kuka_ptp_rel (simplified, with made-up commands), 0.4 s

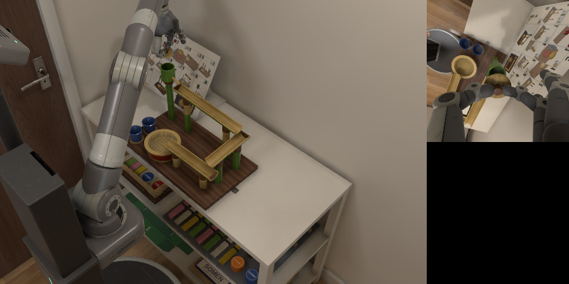R joints -15 34 30 54 -54 113 -22, 615 321 366, 5 2 -100, 92 39 5, 12, tips 0 -18 157, 30 95 176, 0 17 160, -30 94 177. Torso joints 640. Base. Camera -287 -853 1371, 49 50 -71, 71 -70 0

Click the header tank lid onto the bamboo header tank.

PTP_REL {A1 2.00, A2 -0.48, A3 0.91, A4 7.02, A5 3.98, A6 -8.53, A7 5.03}
GRIP(0.0)
SET_thumb({thumb_x 0.0, thumb_y -1.0, thumb_z 0.5})
SET_index({index_x 0.0, index_y 4.7, index_z -2.4})
SET_middle({middle_x 0.0, middle_y 2.5, middle_z 1.5})
SET_ring({ring_x 0.0, ring_y 5.2, ring_z -2.6})
